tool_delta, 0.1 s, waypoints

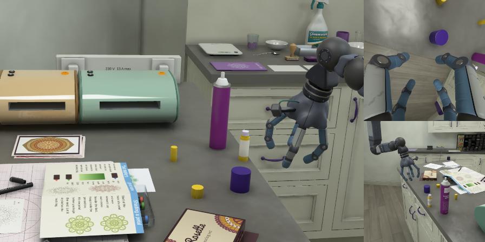R 270 501 1276, -22 95 22, 27 -16 95, 79, tips 0 -52 147, 42 0 147, 0 42 147, -42 0 147. Base. Camera 619, 2 33 94, 100 -5 0

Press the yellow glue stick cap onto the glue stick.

R500500500501499500485t500510499i494500499m500494499r506500499
